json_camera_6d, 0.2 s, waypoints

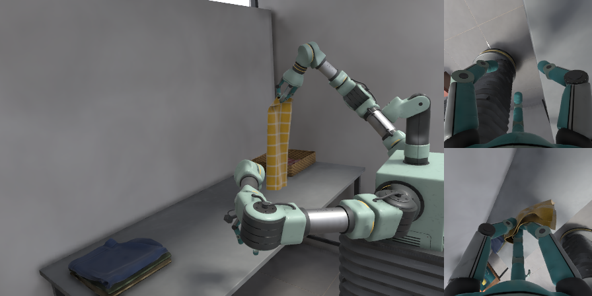R 271 -225 1477, -39 73 56, 67 64 -37, 0, tips 0 -11 148, 5 4 148, -6 4 148. L 104 310 1051, 8 97 24, -88 -4 48, 76, tips 0 46 147, 40 -23 147, -41 -23 147. Base. Camera 1492, -8 -97 -24
{"right": {"position": [0.271, -0.225, 1.477], "rotation": [0.628, -0.233, 0.742, 0.673, 0.641, -0.369], "gripper": 0.000, "thumb": [0.000, -0.011, 0.148], "index": [0.005, 0.004, 0.148], "middle": [-0.006, 0.004, 0.148]}, "left": {"position": [0.104, 0.310, 1.051], "rotation": [-0.475, 0.249, -0.844, -0.876, -0.041, 0.480], "gripper": 0.076, "thumb": [0.000, 0.046, 0.147], "index": [0.040, -0.023, 0.147], "middle": [-0.041, -0.023, 0.147]}, "base": [0.000, 0.000, 0.000]}

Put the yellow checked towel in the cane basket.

{"right": {"position": [0.270, -0.225, 1.477], "rotation": [0.624, -0.235, 0.745, 0.672, 0.648, -0.358], "gripper": 0.055, "thumb": [0.000, 0.026, 0.120], "index": [-0.036, -0.020, 0.102], "middle": [0.034, -0.020, 0.103]}, "left": {"position": [0.105, 0.310, 1.050], "rotation": [-0.484, 0.250, -0.838, -0.871, -0.045, 0.490], "gripper": 0.077, "thumb": [0.000, 0.046, 0.147], "index": [0.040, -0.023, 0.147], "middle": [-0.040, -0.023, 0.147]}, "base": [0.000, 0.001, 0.000]}
